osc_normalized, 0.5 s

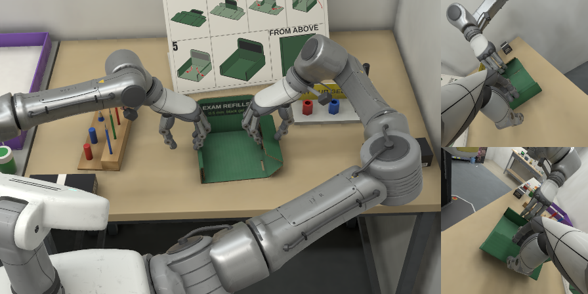R 513 -495 64, 0 0 -100, 18 98 0, 25, tips 16 33 132, 24 71 134, 6 78 135, -11 80 131. L 543 -302 65, 0 0 -100, 14 99 0, 35, tips 14 -25 134, 25 -77 136, 7 -77 135, -12 -77 132. Base. Camera -530 -152 1107, 70 -15 -70, -24 -97 -3

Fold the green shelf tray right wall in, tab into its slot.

[0.003, 0.020, -0.056, 0.000, 0.000, 0.000, 0.23, -0.007, -0.123, 0.025, 0.002, 0.065, 0.013, 0.000, 0.007, 0.008, 0.000, -0.007, 0.000, -0.003, -0.019, -0.059, 0.000, 0.000, 0.000, 0.32, 0.000, 0.000, 0.000, 0.000, 0.000, 0.000, 0.000, 0.000, 0.000, 0.000, 0.000, 0.000, 0.000, 0.000, 0.000]
